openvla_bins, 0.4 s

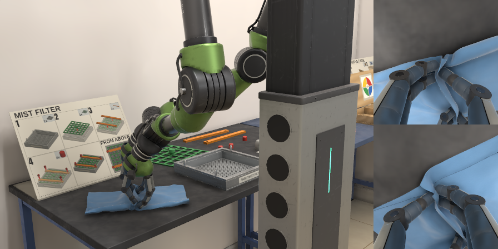R -164 205 1461, 2 97 24, 97 4 -24, 0, tips 0 -9 145, 12 7 146, -12 10 146. L -140 232 1349, 2 97 25, -97 -4 24, 0, tips 0 12 145, 12 -3 146, -12 -3 146. Base. Camera 559, -3 -97 -24

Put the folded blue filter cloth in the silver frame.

128 104 122 128 128 128 1 128 128 128 128 128 128 128 128 128 126 103 123 128 128 128 0 128 128 128 128 128 128 128 128 128 128 128 128
